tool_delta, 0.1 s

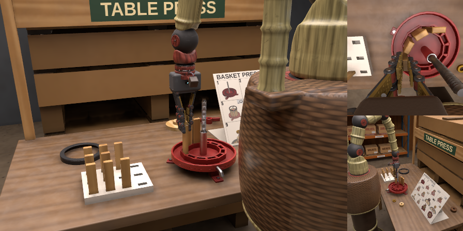R 32 371 983, 0 100 0, 95 0 32, 10. Base. Camera 526, -1 32 95, 100 2 0

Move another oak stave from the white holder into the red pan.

R499500508500500500490 B500500500
